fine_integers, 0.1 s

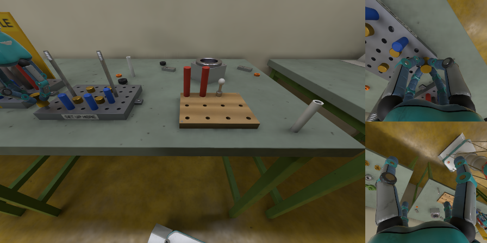R 313 -440 1195, 0 -1 -100, 0 100 -1, 126, tips 0 -73 123, 72 0 123, 0 72 123, -72 0 123. L 298 446 880, 1 0 -100, -96 -29 -1, 16, tips 0 14 122, 14 0 123, 0 -16 123, -16 0 123. Base. Camera 157 26 1029, 71 23 -66, 31 -95 0
31256,-43984,119536,-20,-31374,174,12610,0,-7257,12321,7237,0,12328,0,7239,12327,-7239,0,12327,29766,44610,87976,-25204,18688,-81,1647,0,1358,12247,1372,0,12267,0,-1629,12348,-1605,0,12329,0,0,0

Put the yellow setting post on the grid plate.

31251,-43993,119535,-20,-31373,172,12610,0,-7253,12323,7235,0,12329,0,7235,12329,-7235,0,12329,29813,44611,87911,-25206,18682,-78,146,0,426,11766,-29,-300,11466,-200,171,11348,195,-300,11331,-18,3,1
